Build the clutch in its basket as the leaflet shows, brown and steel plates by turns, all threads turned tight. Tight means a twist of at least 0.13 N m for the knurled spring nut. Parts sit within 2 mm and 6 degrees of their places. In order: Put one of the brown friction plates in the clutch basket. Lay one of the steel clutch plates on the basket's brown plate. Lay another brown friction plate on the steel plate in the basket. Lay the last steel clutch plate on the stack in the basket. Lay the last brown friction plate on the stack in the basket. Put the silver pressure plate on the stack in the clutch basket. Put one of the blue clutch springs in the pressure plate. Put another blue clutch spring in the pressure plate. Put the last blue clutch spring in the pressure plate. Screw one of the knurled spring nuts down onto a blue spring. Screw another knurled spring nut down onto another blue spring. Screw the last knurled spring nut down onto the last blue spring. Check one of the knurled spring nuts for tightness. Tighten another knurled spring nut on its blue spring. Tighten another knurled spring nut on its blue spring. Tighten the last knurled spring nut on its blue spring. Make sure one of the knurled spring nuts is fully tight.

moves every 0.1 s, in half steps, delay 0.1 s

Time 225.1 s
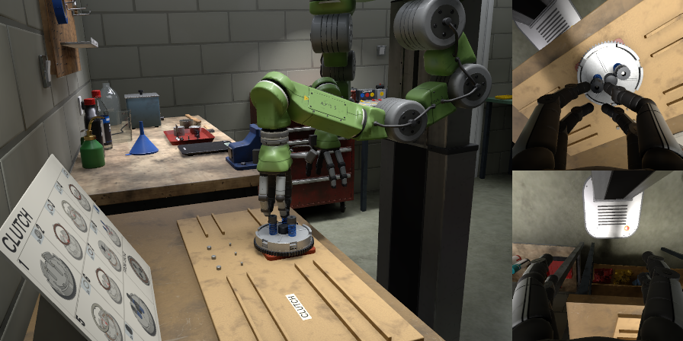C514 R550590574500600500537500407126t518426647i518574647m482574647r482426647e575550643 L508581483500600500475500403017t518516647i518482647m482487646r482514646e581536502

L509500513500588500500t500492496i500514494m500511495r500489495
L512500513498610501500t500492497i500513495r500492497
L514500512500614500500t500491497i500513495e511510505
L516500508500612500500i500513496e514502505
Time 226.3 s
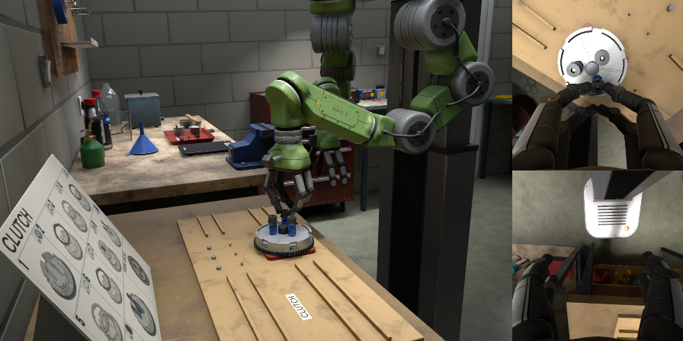C514 R550590574500600500537500407126t518426647i518574647m482574647r482426647e575550643 L516581486500600500422500563015t518516647i518484647m482493643r482507643e586543504

L488500504500414500500t500501500i500498500m500498500r500502500
L484500505500390500500t500502500i500497500m500497500r500503500
L484498502500386500500t500503500i500497500m500497500r500504500
L484498499500386500500t500502499m500496500r500504500
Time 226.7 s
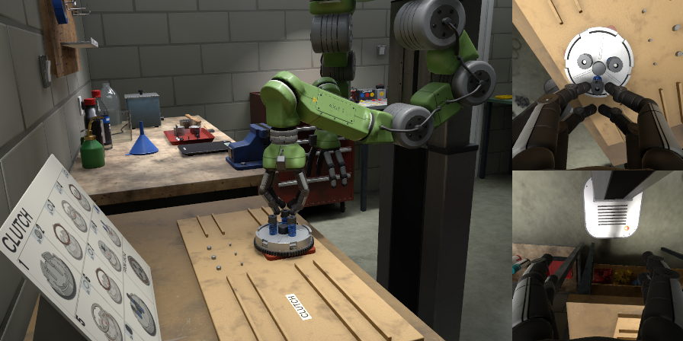C514 R550590574500600500537500407126t518426647i518574647m482574647r482426647e575550643 L513581486500600500400500507020t518518647i518481647m482491643r482509643e585540504

L485500496500388500500t500496500i500503500m500496503r500503503e488490497
L485500493500388500500i500505500m500498503e485500496
L487500489500388500500i500505500e486498495
L489498485500386500500t500501500i500502500m500501501r500499501e489496495
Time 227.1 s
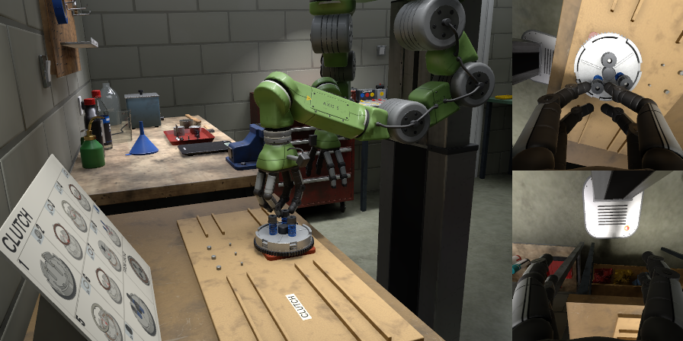C514 R550590574500600500537500407126t518426647i518574647m482574647r482426647e575551643 L510581486500600500425500433017t518516647i518482647m482487646r482513646e583537503

L494498485500394500500t500497499i500505498m500503499r500497499e492500496
L497500490498434501500t500493497i500510496m500508497r500492497e496502498
L500502497498484501500t500490496i500514494m500511495r500489495e500504500
L505502506500544500500
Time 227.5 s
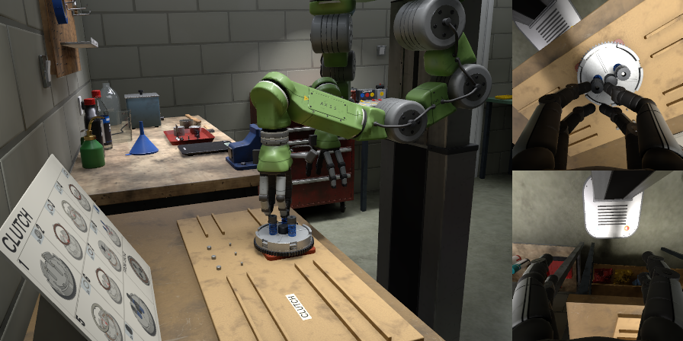C514 R550590574500600500537500407126t518426647i518574647m482574647r482426647e575551643 L509581483500600500475500403015t518514646i518484647m482492645r482509645e581537502

L507502512500588500500t500491497i500515495m500506497r500493497
L511500515500610500500i500514495
L514500512500612500500
L516500508502612499500e514504505
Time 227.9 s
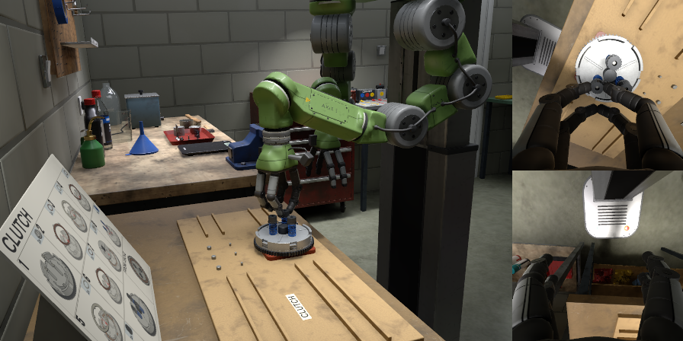C514 R550590574500600500537500407126t518426647i518574647m482574647r482426647e575551643 L510581486500600500425500434014t518514646i518484646m482494644r482506644e582539503

L518500504502614499500e516496505
L518502501500614500500e518498504
L519500499500612500500e515510504
L519500496500612500500
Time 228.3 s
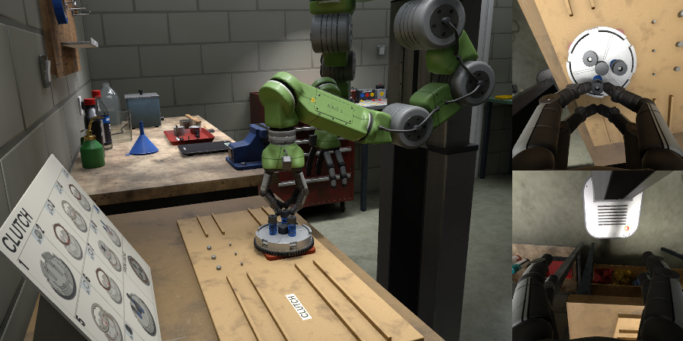C514 R550590574500600500537500407126t518426647i518574647m482574647r482426647e575550643 L513581487500600500400500509014t518514646i518484646m482494644r482506644e585540504

L516502491500606500500t500493497i500510496m500504498r500496498
L510500493500566500500t500497499i500503499m500501499r500499499
L505496496t500501500i500499500m500499500r500501500
Lt500501500i500499500m500499500r500501500
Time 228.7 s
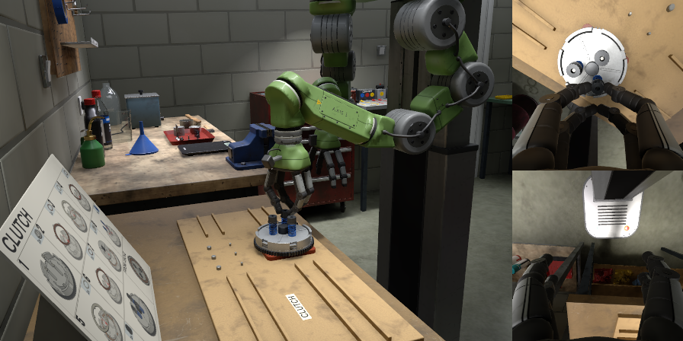C514 R550590574500600500537500407126t518426647i518574647m482574647r482426647e575551643 L516581486500600500422500563015t518515647i518484646m482493644r482507644e586544504

Lt500501500i500498500m500498500r500502500
Lt500502500i500497500m500498500r500503500
Lt500504500i500495500m500493501r500507501
Li500497500m500491502r500509502
L500500500i500499500m500491502r500509502
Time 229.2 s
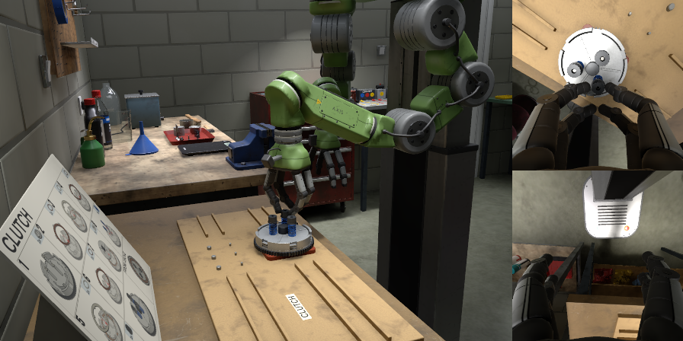C514 R550590574500600500537500407126t518426647i518574647m482574647r482426647e575551643 L516580486500600500422500562022t518519647i518481647m482490644r482510644e586543504

L500500500500492500500m500494502
L495500504500456500500m500496501r500504501
L489500505500414500500t500499500
L484500505500392500500
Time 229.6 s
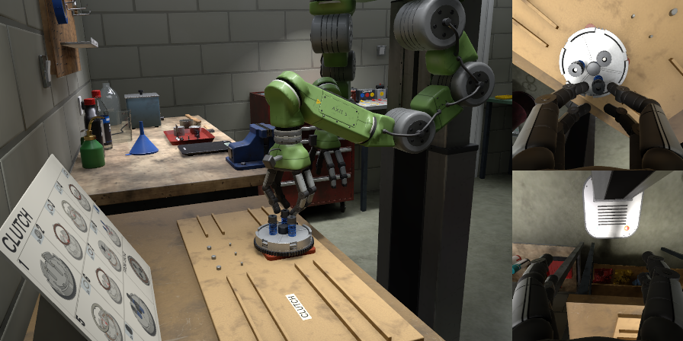C514 R550590574500600500537500407126t518426647i518574647m482574647r482426647e575551643 L516581486500600500415500553025t518521647i518479647m482482646r482519646e586542504

L484500502500388500500
L484500499500388500500m500499500
Re500498500 L484498495500388500500t500496499i500503500m500502500r500498500e488492497
L486498491498388501500t500494499i500505500m500504500r500496500e485500496
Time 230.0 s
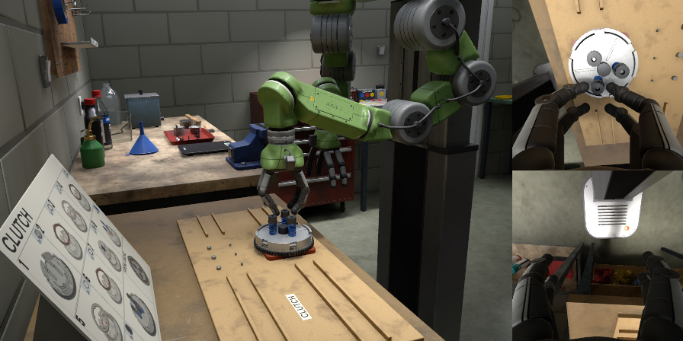C514 R550590574500600500537500407126t518426647i518574647m482574647r482426647e575551643 L512581486501600500403501477024t518520647i518479646m482480646r482519646e584537504

L487500489498388501500t500494500e486498495
L491500487500386500500t500496500i500505500m500504500r500496500e489496495
L494500485501394502500t500501500i500500499m500504500r500496500e491496494
L497500490500434500500t500498499i500502499m500501500r500499500e496496498
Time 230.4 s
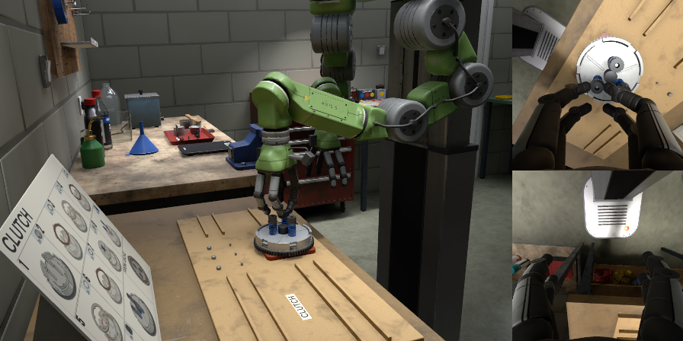C514 R550590574500600500537500407126t518426647i518574647m482574647r482426647e575550643 L509581484500600500448500414016t518515647i518483647m482484646r482516646e581537503

L500502497500484500500t500495498i500508497m500505498r500496498e500500500
L503502508500544500500t500491497i500513496m500509496r500491496
L507500512500586500500t500490496i500515494m500511495r500489495
L511500515500608500500i500514495m500508497r500492497
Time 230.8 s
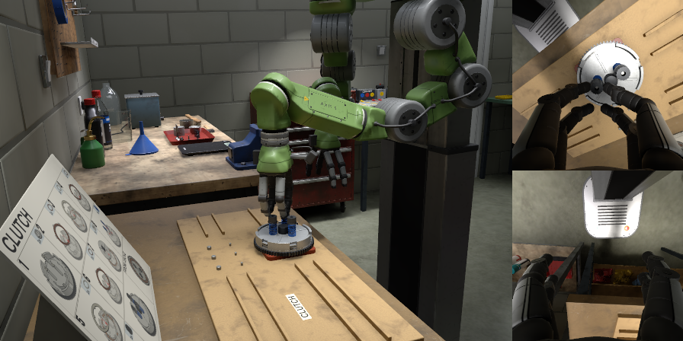C514 R550590574500600500537500407126t518426647i518574647m482574647r482426647e575550643 L509581484500600500464500407015t518514646i518483646m482489645r482511645e581537502

L514500512501614502500i500514495
L516500508501614502500e515510504
L519500506500614500500e516502505
L520500503500614500500e515500504
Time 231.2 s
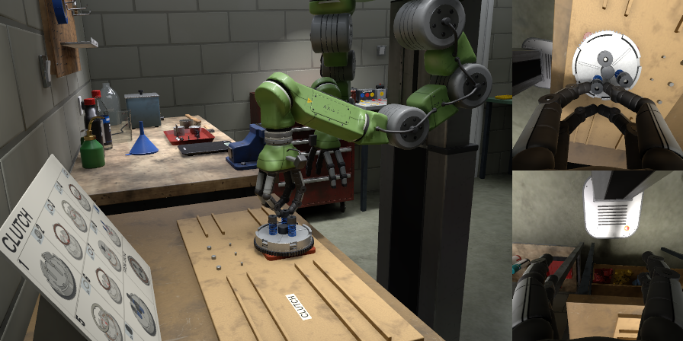C514 R550590574500600500537500407126t518426647i518574647m482574647r482426647e575550643 L511581486500600500408500460014t518514646i518484646m482494643r482507643e583540503

L519500499500612500500
L518500494500612500500
L516500491500606500500t500493498i500510497m500502499r500497499
L510498493500566500500t500497499i500503499m500501500r500499500
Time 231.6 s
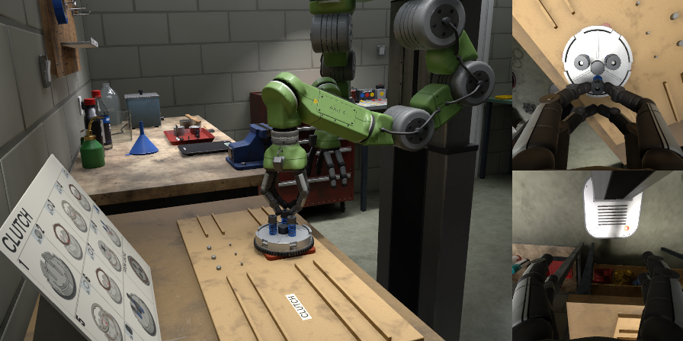C514 R550590574500600500537500407126t518426647i518574647m482574647r482426647e575550643 L515581486500600500407500538014t519514646i518484646m482494643r482507643e586542504

L504498499500516500500t499500500i500499500m500499500r500501500
L498498507500458500500t499501500i500498500m500499500r500501500
L492498509500414500500t499502500i500497500m500498500r500502500
L488498507500390500500t500502499i500497500m500497500r500503500
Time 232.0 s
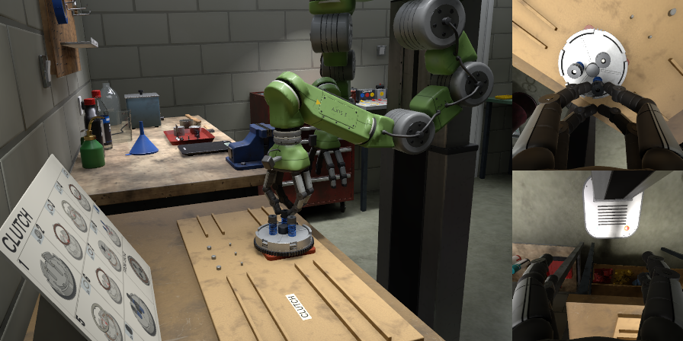C514 R550590574500600500537500407126t518426647i518574647m482574647r482426647e575550643 L515581486500600500415500553016t519516647i518483646m482493643r482508643e586543504

L484498502500386500500t500503499i500496500m500496500r500504500
L483500497500386500500i500498500
L484500495500386500500t500498500i500503500m500496503r500503503e485488496
L484500492500386500500m500498503e485494496
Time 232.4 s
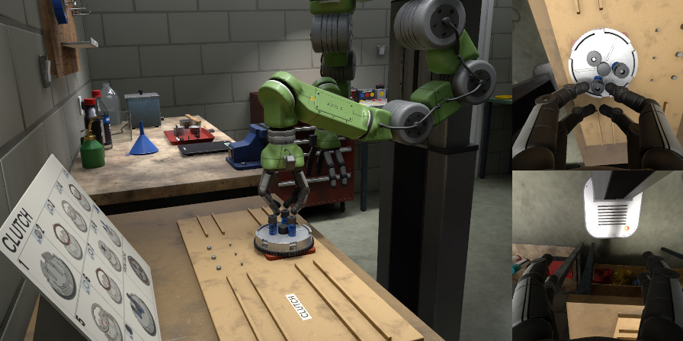C514 R550590574500600500537500407126t518426647i518574647m482574647r482426647e575550643 L512581486500600500403500478023t518519646i518480646m482489643r482511643e584537504

L487498489500388500500t500497501i500505500e486498495
L491498487500388500500t500496500i500501500m500501501r500499501e488500494
L494500485500394500500t500496500i500499500e492498496
L497500490500434500500t500497498i500505498m500504498r500496498e496496498
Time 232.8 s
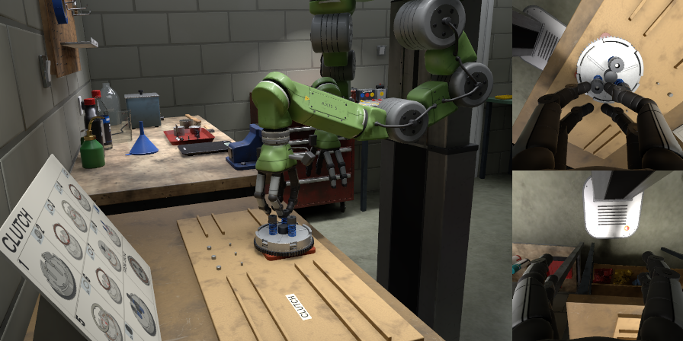C514 R550590574500600500537500407126t518426647i518574647m482574647r482426647e575550643 L509581484500600500448500414017t518516647i518482647m482487646r482513646e581537503

L500502497500484500500t500495497i500512496m500509496r500491496
L503502508498544501500t500493497i500516494m500512495r500488495
L507500512498586501500i500514495r500491496
L512500513500608500500i500514495
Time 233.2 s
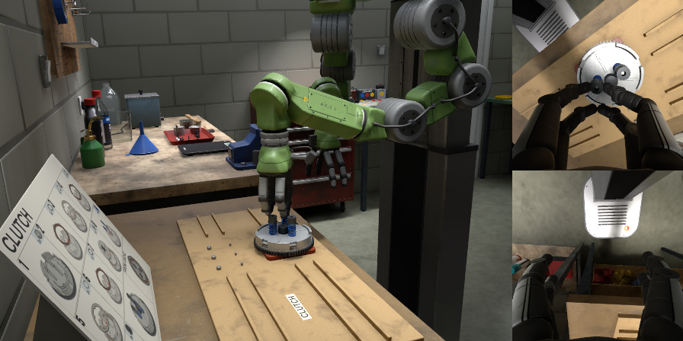C514 R550590574500600500537500407126t518426647i518574647m482574647r482426647e575550643 L509581484500600500464500407014t518514646i518483646m482493644r482507644e581537503

L515500511500614500500t500492497
L514500509500614500500r500494498e512508503
Re499506498 L516500505500614500500i500512496e515498504
L518500501502614499500e515498504
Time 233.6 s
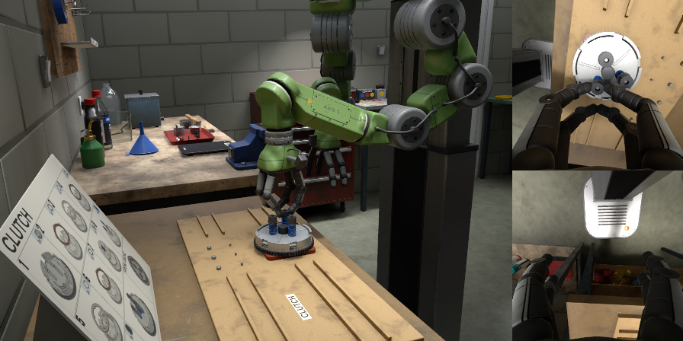C514 R550590574500600500537500407126t518426647i518574647m482574647r482426647e575550643 L511581486500600499409500459014t519514646i518484646m482494644r482506644e583540503

L517500500502614499500
L517500500500614500500
L516500498501606502500t499494498i500508497m500505498r500496498
L512498499500566500500t500498499i500502499m500502499r500498499
